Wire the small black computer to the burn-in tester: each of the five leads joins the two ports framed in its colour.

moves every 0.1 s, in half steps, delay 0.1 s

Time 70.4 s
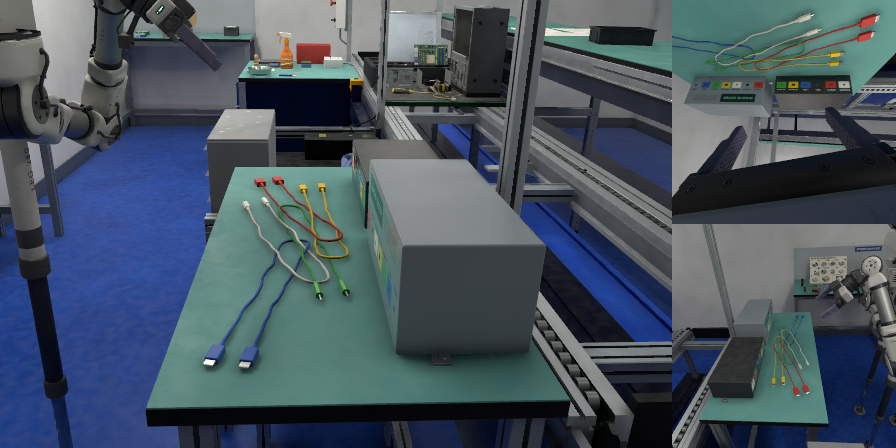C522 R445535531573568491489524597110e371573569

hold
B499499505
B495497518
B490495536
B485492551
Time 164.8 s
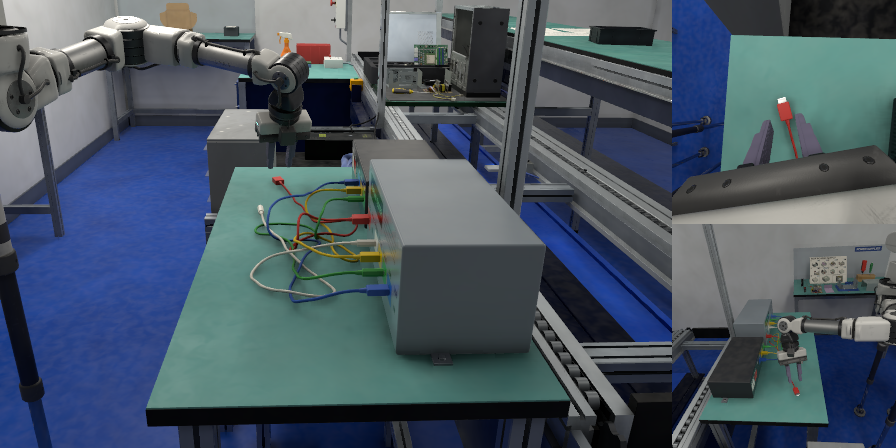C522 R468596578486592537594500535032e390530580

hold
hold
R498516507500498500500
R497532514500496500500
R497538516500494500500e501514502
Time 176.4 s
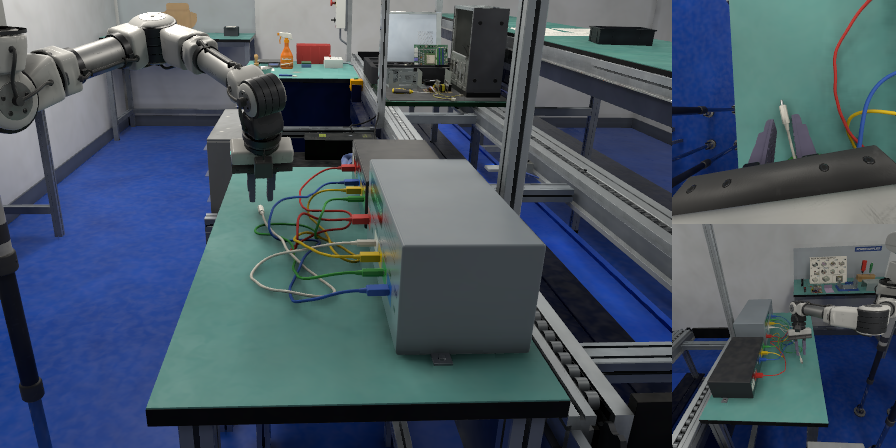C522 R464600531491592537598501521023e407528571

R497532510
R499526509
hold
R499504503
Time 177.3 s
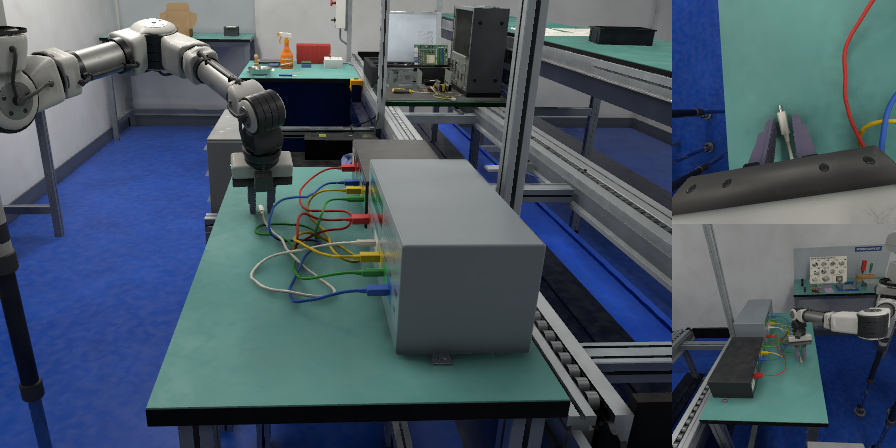C522 R463607533491592538598501521023e406531573

hold
hold
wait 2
R502472493
R505444490500502500500
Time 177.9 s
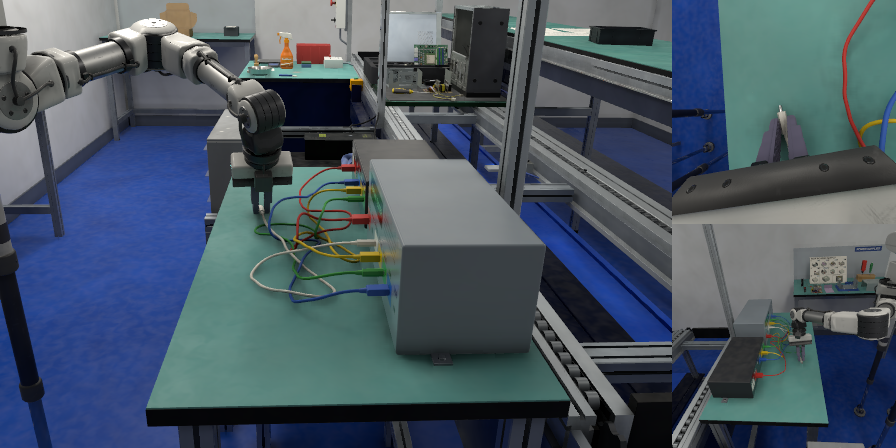C522 R463606533491592538598501521011e406531573

R509428495500512500500e492456495
R514428510500520500500
R518450525500530500500
R521478539500536500500
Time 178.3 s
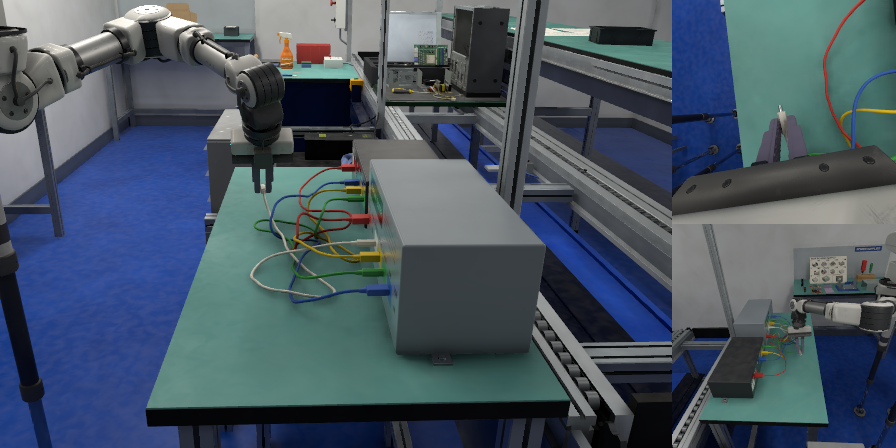C522 R465595532494592538599501515011e404524572

R522496548500538500500
R522498549500538500500
R520500548502540499500
R520500548502540499500e461498516
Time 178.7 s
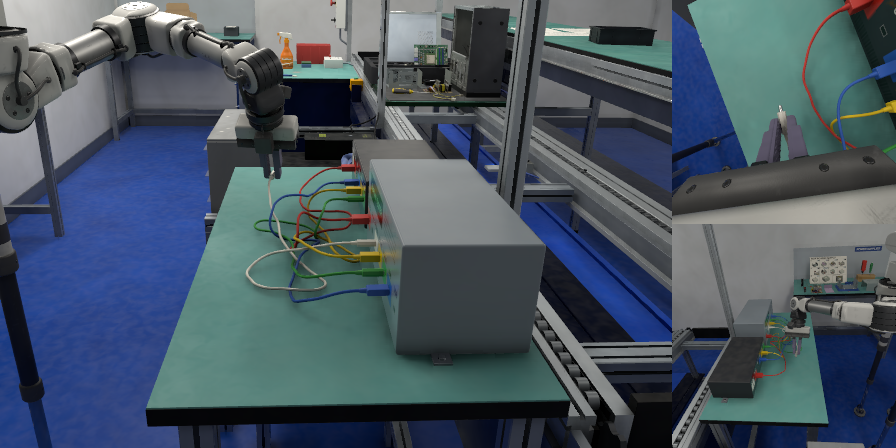C522 R469590542505592538599501486011e397523575

R521500546500538500500e462496514
R522498548500538500500
R519500546500540500500
R519498546500540500500
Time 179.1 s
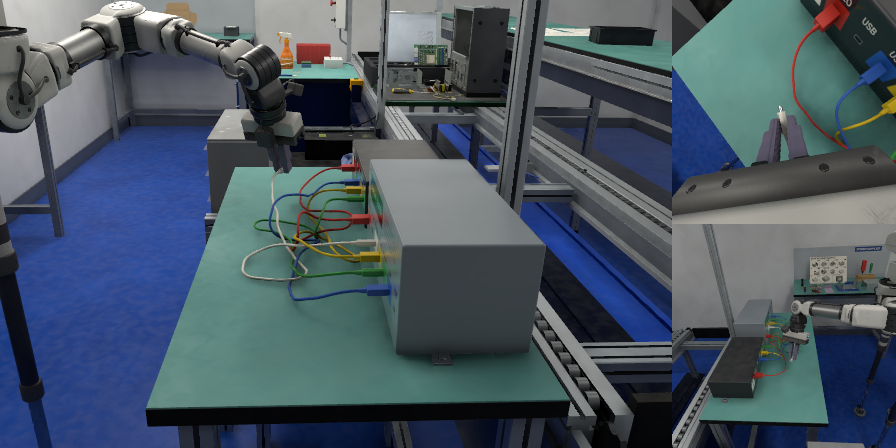C522 R474590552516592535591500459011e389523579

R521498546500538500500
R521498546500538500500
R519500546500538500500e467508510
R519500546500540500500
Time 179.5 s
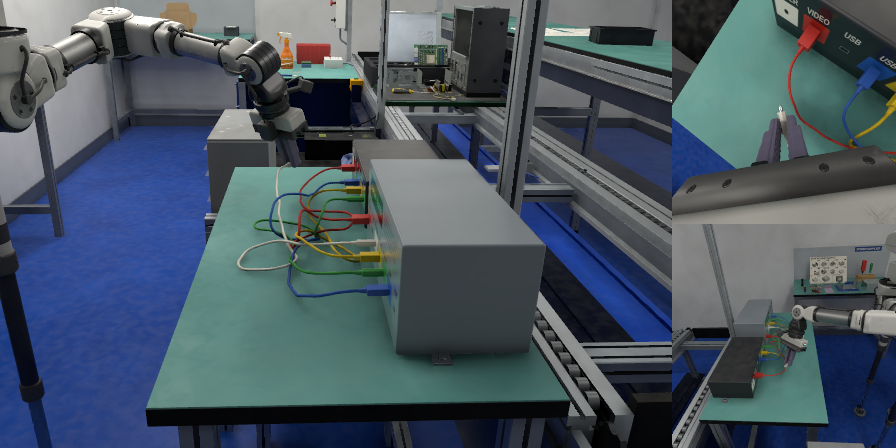C522 R478590561525592529576500435011e382526582

R519498546500540500500
R519500546499540498500
R519500546501538497500
R518498544502538499500
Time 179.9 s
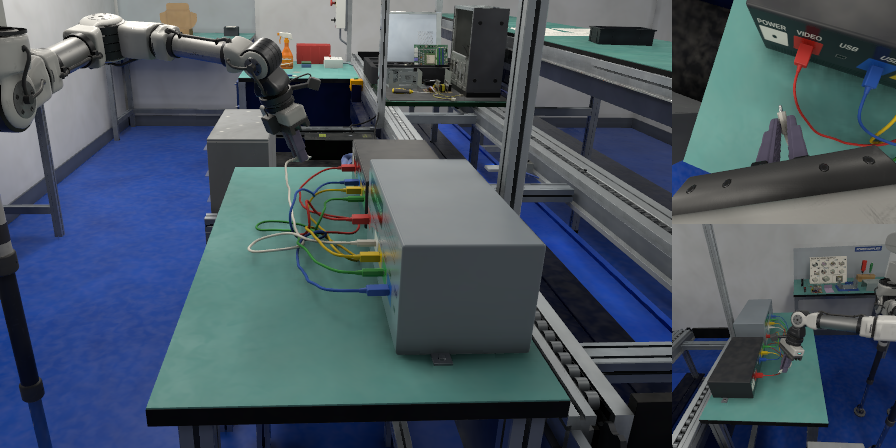C522 R482590571533592520554499416011e376530583

R518498544500540500500e491512503
R519500546500540500500e497518503
R521506541500538500500e505524502
R529514532500536500500
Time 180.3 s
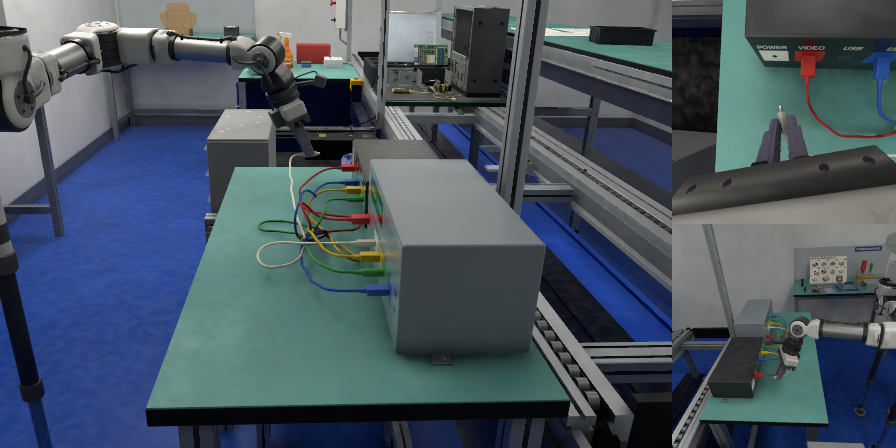C522 R486590581538592510529499404011e374534584

R541524519502530499500
R550530509502522499500
R550522503
R543510501500504500500
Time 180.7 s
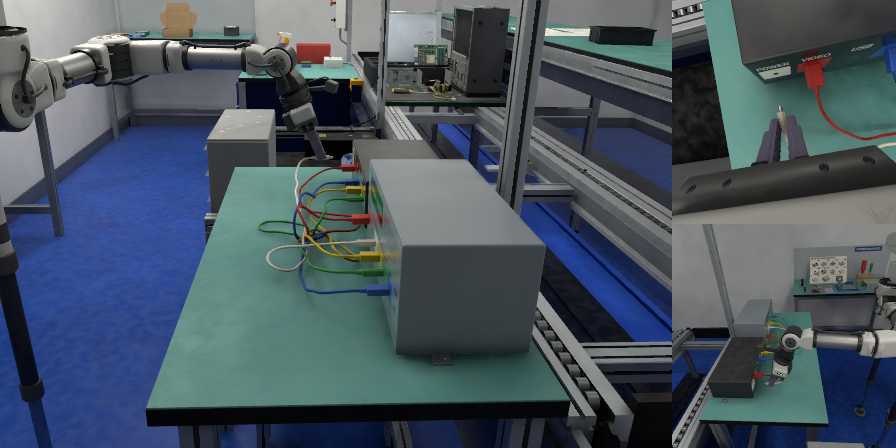C522 R493594585539592502507499400011e380540584

R525500499
hold
hold
hold
